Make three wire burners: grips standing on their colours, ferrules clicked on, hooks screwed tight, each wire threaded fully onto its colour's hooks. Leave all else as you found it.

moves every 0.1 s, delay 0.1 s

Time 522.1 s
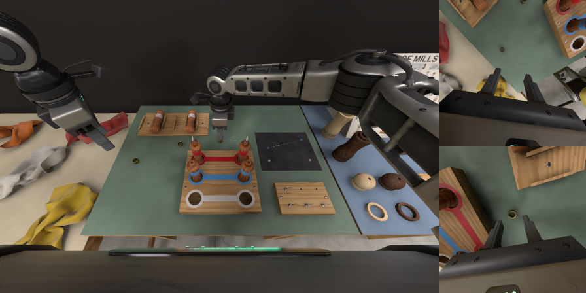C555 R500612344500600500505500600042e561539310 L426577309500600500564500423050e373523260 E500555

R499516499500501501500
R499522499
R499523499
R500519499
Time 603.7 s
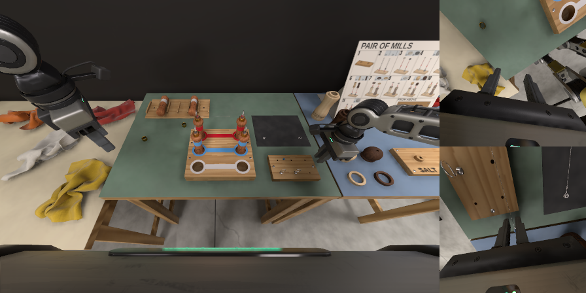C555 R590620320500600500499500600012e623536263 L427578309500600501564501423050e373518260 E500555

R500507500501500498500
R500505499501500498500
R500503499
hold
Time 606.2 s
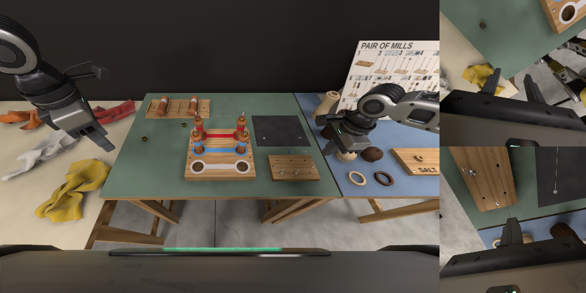C555 R590608319504600500499500600000e625533260 L427578309500600501564501423050e373518260 E500555

R500468500
R500466500e502490498
R500472500
R500481500
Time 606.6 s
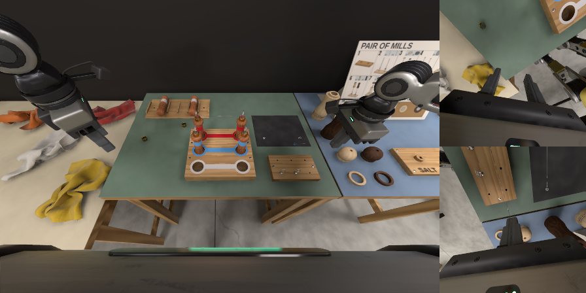C555 R590596319504600501499499600000e625530258 L427578309500600501564501423050e373518260 E500555

R500491500
hold
hold
hold
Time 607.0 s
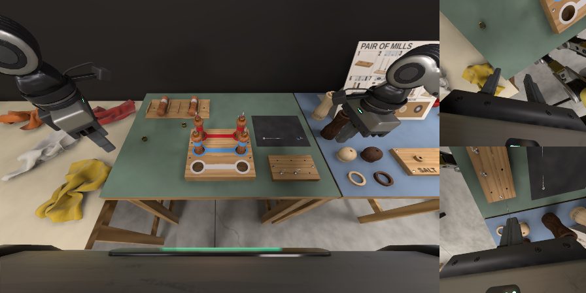C555 R590591319504600501499499600000e626529258 L427578309500600501564501423050e373518260 E500555

B491500500
B478500500
L500499498500500500500 B470500500
B474500500
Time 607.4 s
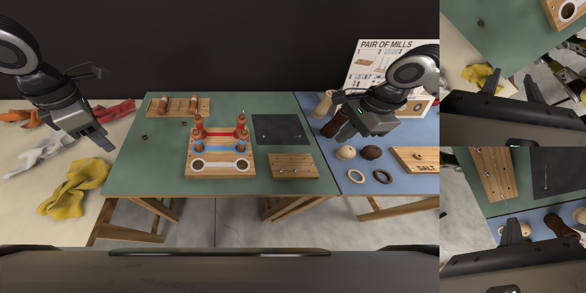C555 R590591319504600500499500600000e625529256 L427578308500600501564500423050e373518258 E500555

B487500500
hold
hold
hold
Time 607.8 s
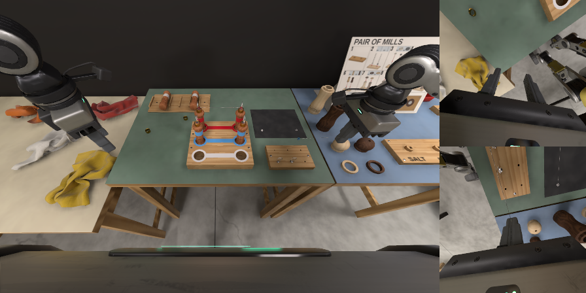C555 R590591319504600501499499600000e626529258 L427578309500600501564500423050e373518260 E500555

hold
hold
hold
R496500501500492499500
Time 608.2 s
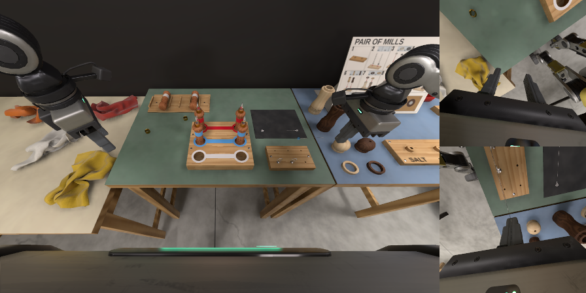C555 R590591319504600500499500600000e626529258 L427578309500600501564500423050e373518260 E500555

R492500502499482497500
R485501505499469494500
R480501508499458492500
R476501509499451491500
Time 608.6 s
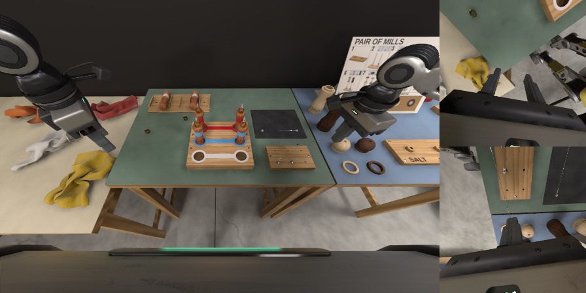C555 R585591321509600501466502594000e623529264 L427578309500600501564500423050e373518260 E500555

R475501509498448491500e490498524
R474501509498447492500e488496521
R473501509498446494500e490497518
R471501509496446497500e491499516
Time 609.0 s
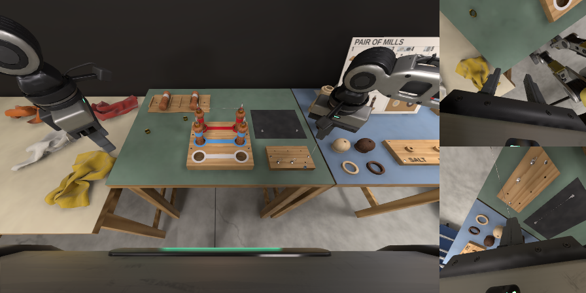C555 R575592325518598510411512544000e619529274 L427578309500600501564500423050e373519260 E500555

R471502508494446499500e492498513
R471502508494446501500e490499514
R471501508495446500500e490500514
R471501509500448497500e488498515
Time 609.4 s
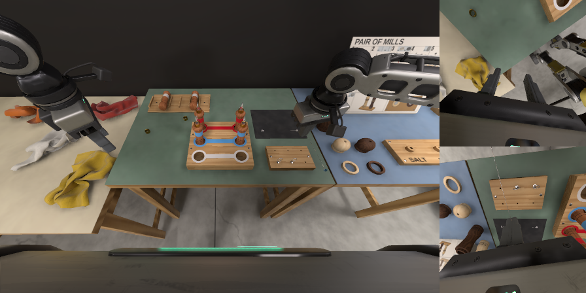C555 R562592328509599513407513465000e614528280 L427578309500600501564500423050e373518260 E500555

R472501510507450493500
R473500513517455488500
R474498515527461484500
R475498515534470484500e488502513
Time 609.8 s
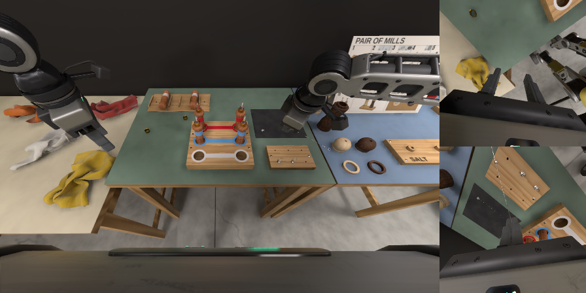C555 R552592333507595529447529420000e611527284 L427577309500600501564500423050e373518260 E500555

R476496515537478486500
R477494515538484489500
R477492513539488492500
R477491512539490495500
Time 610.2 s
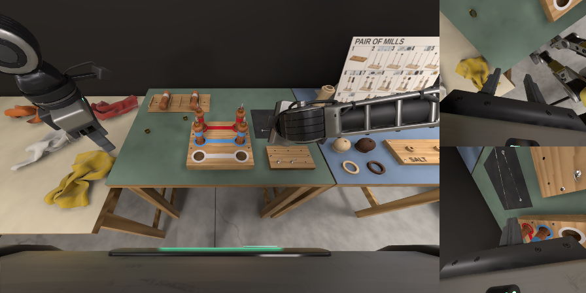C555 R540591339507560580489580441000e603534292 L427578309500600501564500423050e373518260 E500555

R477492510535492497500
R477494507528494498500
R479497504517496499500
R484500503508498499500
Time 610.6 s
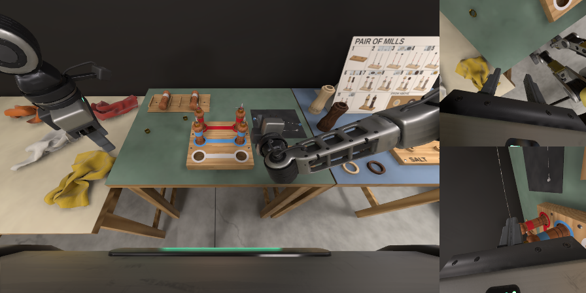C555 R530589343499519598498598481000e593544298 L427578309500600501564500423050e373518260 E500555

R489501502
R493501501
hold
hold
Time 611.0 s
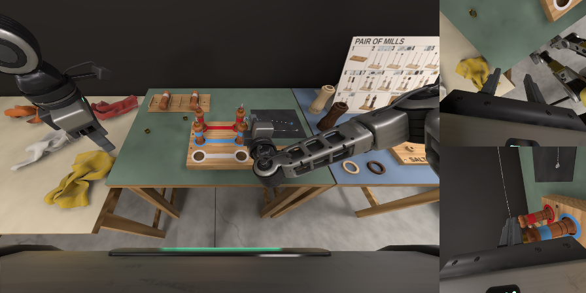C555 R526589343498515599498599485000e590546299 L427578309500600501564500423050e373518260 E500555

R500500500
hold
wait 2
R499500499499501500500
R499500498
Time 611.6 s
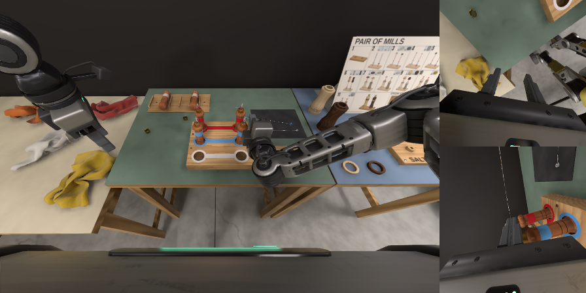C555 R526589343499515599498599485000e589546300 L427578309500600501564500423050e373518260 E500555

R498499497
R498499497
R498499497
R499499496
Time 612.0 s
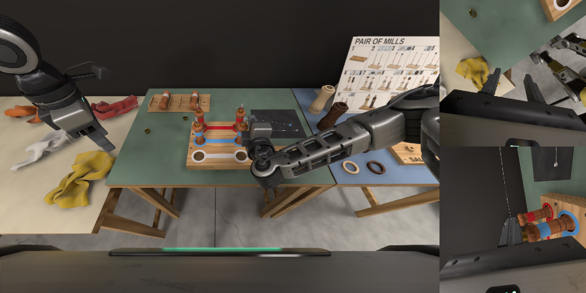C555 R525589342499516599498599484000e589547300 L427578309500600501564500423050e373518260 E500555

R500499496
R500500496
R500500496
hold
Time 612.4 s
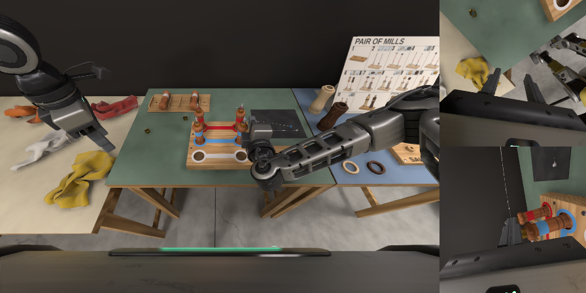C555 R525588340499516599498599484000e589547300 L427578309500600501564500423050e373518260 E500555

hold
hold
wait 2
R500500499495502500500 L508500501501501499464
R500500497489505501500 L518501503502501497500
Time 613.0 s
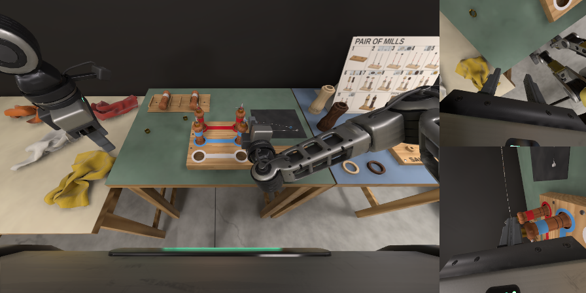C555 R525588340499517599498599483000e589547300 L427578309500600501564500423050e373518260 E500555

R500500496481507501500 L532502506503502495500
R500502496474507501500e502484503 L544503508504504493500
R500502496470506502500e501471505 L552503509505505492500
R499502495469505504500e501462505 L555503510506504492500
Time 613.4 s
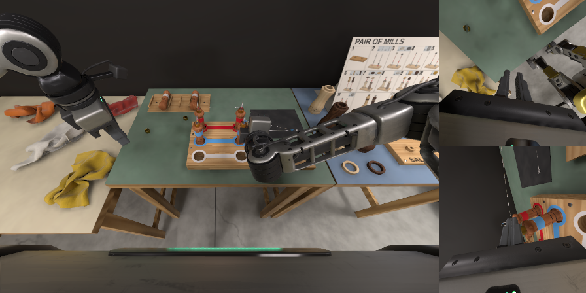C555 R525589339508546589494589455000e589540301 L442579311508600505561499420014e379515271 E500555

R499501494470507506500e504469502 L556503510506504491500
R500501493471509509500 L556502510506505491500
R499501493472511510500 L556502510506505491500e528495532
R499501493473514511500 L556502510506505491500e530496531
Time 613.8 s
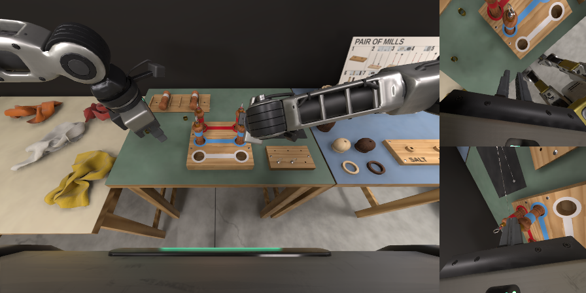C555 R525589336509579560479560423000e591531301 L466580315520597513555499416014e390512285 E500555

R498500493475517511500 L554502510506504491500e529499528
R498499493477519511500 L549502509506504491500e528502524
R497499493481522509500 L537501507504503493500
R497499493484526507500 L525500505503502496500
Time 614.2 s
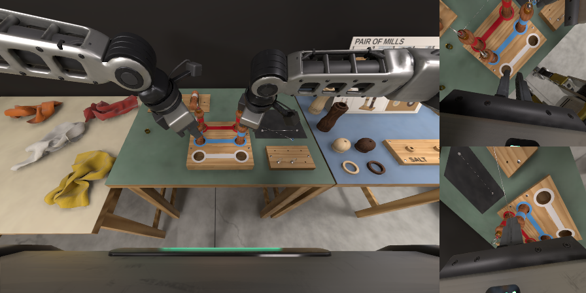C555 R524589334505596526450526417000e590532301 L487581319533593518550500413014e402512296 E500555

R496499493489530505500 L512500503
R495499495495533503500 L503500501501500499500
R494500496500536501500 L500500500
R494501497503539500500
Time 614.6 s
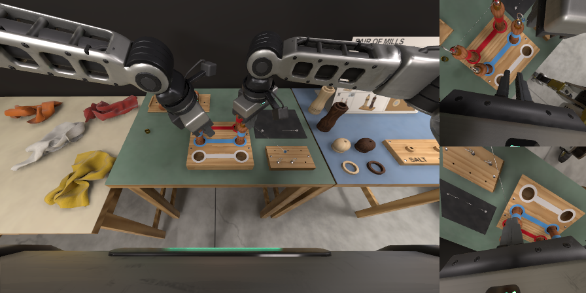C555 R522588331507599511417512446000e586534303 L492581320535591520549500413014e404512297 E500555

R494501498505540499500e486501506
R494501499506540499500e486499506
R493501500506541499500
R494501501506541499500
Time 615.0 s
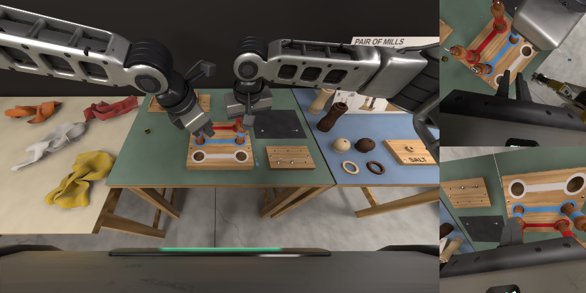C555 R519589330514598512401514502000e580534306 L492581320535591520549500413014e404512297 E500555

R494501502505541499500
R494501503505541499500e484499505
R494501504505540499500e484492505
R495501505506539499500e486493504
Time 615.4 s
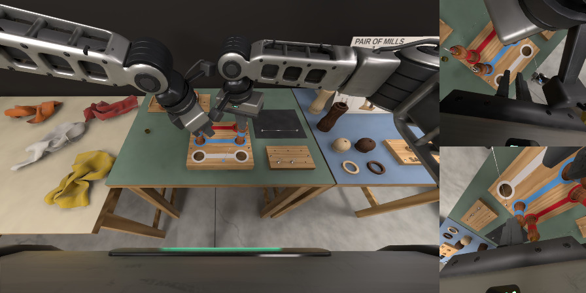C555 R517589331522597508421513559000e573534308 L492581320535591520549500413014e404512297 E500555

R496500504505532499500e488497503
R498500503503523500500
R499500501501512500500
R500501500500504500500
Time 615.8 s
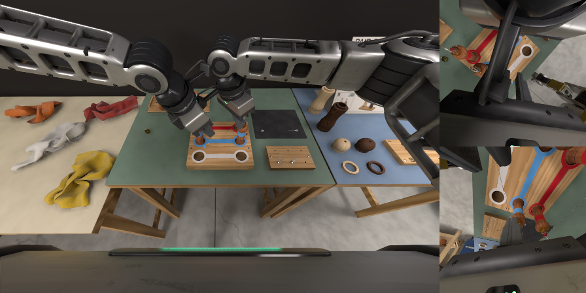C555 R515589333526597503452510587000e570534309 L492581320535591520549500413014e404512297 E500555

R500500500
hold
hold
L498506500499501499500
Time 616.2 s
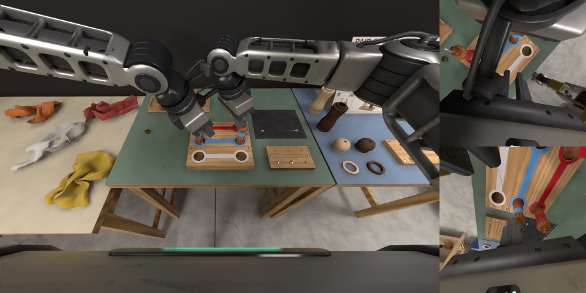C555 R515589333526597503453510588000e569534309 L492581320535591520549500413014e404512297 E500555

L495512500497503497500
L493518500496504496500
L494521500496504496500
L498519500497502497500
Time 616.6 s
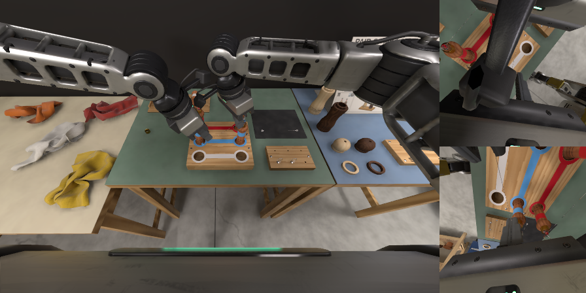C555 R515589333526597503453510588000e570534309 L490588320541590513544493411014e400519296 E500555

L502515501498501498500
L504511501
L504507501
hold
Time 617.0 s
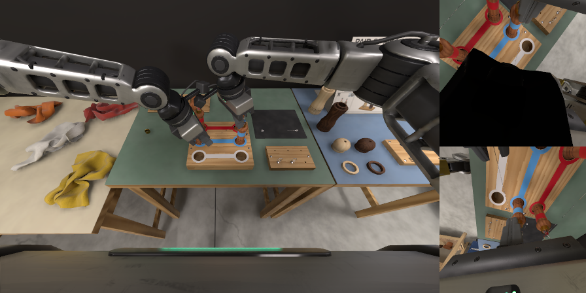C555 R515589333526597503453510588000e570534309 L491593320542590511543491410014e401522297 E500555

L500501500
hold
L500500500500500500486
hold
hold
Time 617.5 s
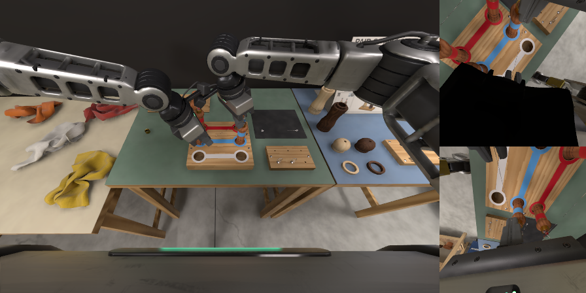C555 R515589333526597503453510588000e570534309 L491594320542590511543491410000e401522297 E500555

hold
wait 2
R500500500500500500514
hold
hold
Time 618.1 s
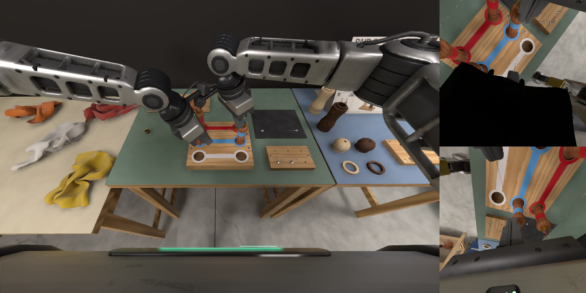C555 R515589333526597503453510588014e570534309 L491593320542590511543491410000e401522297 E500555

hold
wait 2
R499496500
R497491499501501500497e498489501 L500500501500500501500
R496488499504501502500 L498499504502503505500e508492504
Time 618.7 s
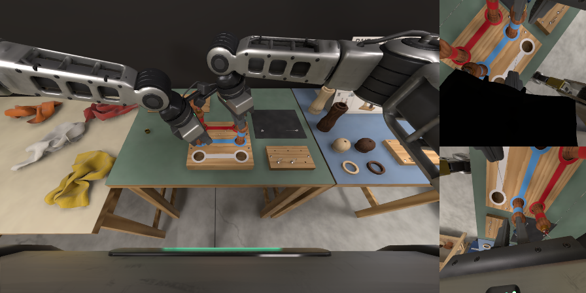C555 R515588333526597503453510588014e569533309 L491593320542590511543491410000e401522297 E500555

R496489498509501505500 L496497508504506511500
R498494498515502508500 L494495513507509517500
R499499498519502510500 L494493517510511522500
R499500498521502512500 L494491518515511523500
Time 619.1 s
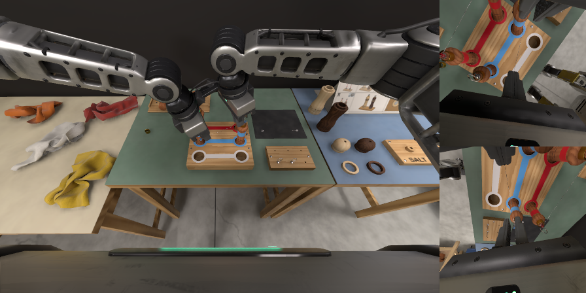C555 R513585332516596523456487589011e576530307 L489592326522596517532509406000e410515302 E500555

R499500497521502512500 L495490516519511521500
R499500497521502512500 L496488515523510519500
R499500497521502512500 L498487515526510517500e531478503
R499500498521502512500 L499489514528511514500
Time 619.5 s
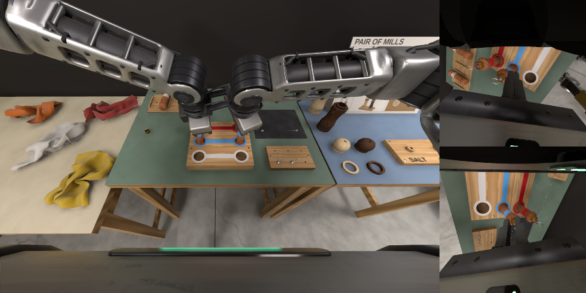C555 R513585331502588548463456582011e583532305 L487587332501591541513541410000e420508304 E500555

R499501500521503511500 L500492514528512511500
R499502501521503511500 L500494515529513507500
R500503502522502512500 L501496515530514504500
R501503502522502512500 L502499513530514500500e504523508
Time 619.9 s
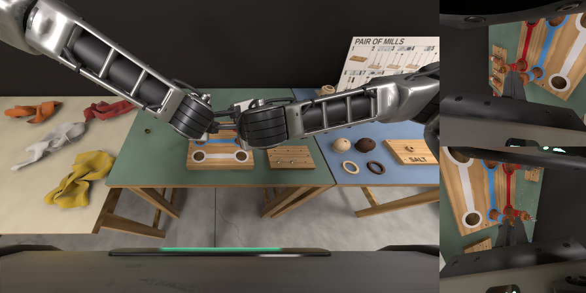C555 R513585331490564576478424561011e589540301 L487584339502561579488579440000e430505306 E500555

R500502502522502511500 L503501512529513496500e490542509
R500501502522502511500 L502505511528512491500e479556507
R500501501521502511500 L501507509527510489500e476562502
R500501500517502510500e499513498 L501507503523506489500e484558498
